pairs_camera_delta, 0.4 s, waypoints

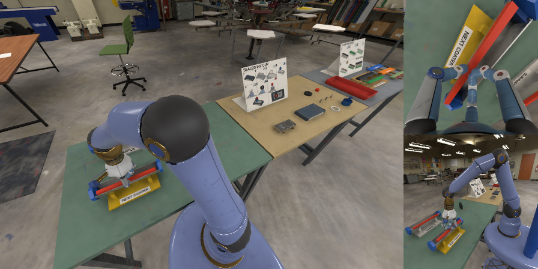R -308 182 611, -10 68 73, -48 -67 56, 6, tips 0 -14 144, 4 8 141, -5 8 142. Base. Camera 1528, 0 -69 -72

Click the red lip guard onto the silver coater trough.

position x=-1 y=+15 z=+15 grip=+29 thumb thumb_x=+0 thumb_y=+33 thumb_z=-24 index index_x=-29 index_y=-22 index_z=-33 middle middle_x=+31 middle_y=-23 middle_z=-35 | base forward=+0 left=+0 turn_left=+0.0
